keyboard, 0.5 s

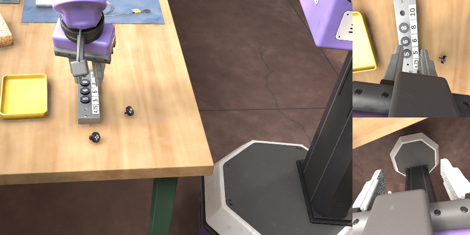R 105 380 1001, 0 100 0, 2 0 100, 94. L -104 547 719, 2 96 27, 99 1 -11, 28. Camera 616, 7 66 75, 99 -10 0

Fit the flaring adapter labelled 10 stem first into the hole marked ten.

L> d15 f1 s36 k9 e38 j6
